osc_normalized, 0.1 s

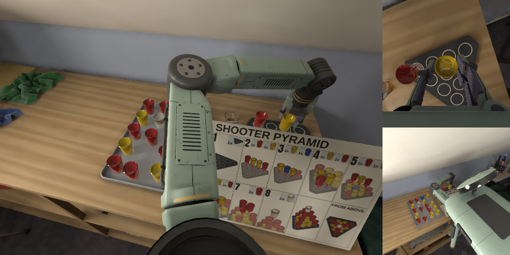R 802 -260 90, 32 -13 -94, -38 -92 0, 46. Base. Head 12 48. Camera 233 17 585, 66 14 -74, 21 -98 0

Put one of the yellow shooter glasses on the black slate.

[0.032, -0.028, -0.024, 0.000, 0.000, 0.000, 0.35, 0.000, 0.000, 0.000, 0.000, 0.000]
